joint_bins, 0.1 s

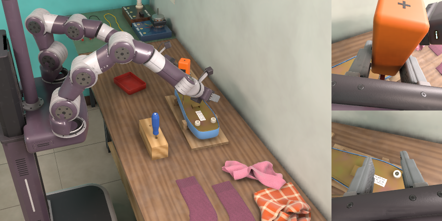R joints 13 32 13 89 86 30 68, 646 -209 214, 69 36 -62, 45 -89 0, 46. L joints -28 -13 94 34 89 9 88, 564 -115 260, 72 -55 -42, -60 -80 1, 46. Torso joints 649. Base. Camera 5 -1496 1206, 26 76 -60, 95 -32 1

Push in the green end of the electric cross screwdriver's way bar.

128 128 128 128 128 128 128 124 119 126 116 148 130 112 135 99 128 128 128 128
